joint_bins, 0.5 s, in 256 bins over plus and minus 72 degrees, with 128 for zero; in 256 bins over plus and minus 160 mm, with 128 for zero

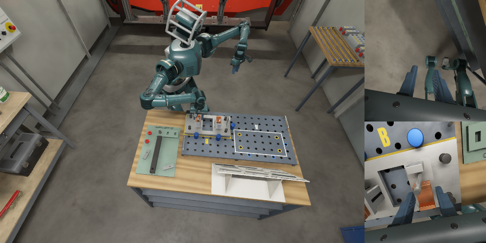R joints 115 64 -113 121 -81 85 108, 381 -269 949, 0 0 -100, -81 -59 0, 40. L joints 119 58 -99 125 -69 94 59, 349 214 1028, 0 0 -100, -14 -99 0, 30. Torso joints 350. Base. Camera 792 -849 1915, -40 41 -82, 74 67 -3

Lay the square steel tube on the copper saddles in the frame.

137 131 137 124 139 143 110 94 128 128 128 128 128 128 128 69 128 128 128 128
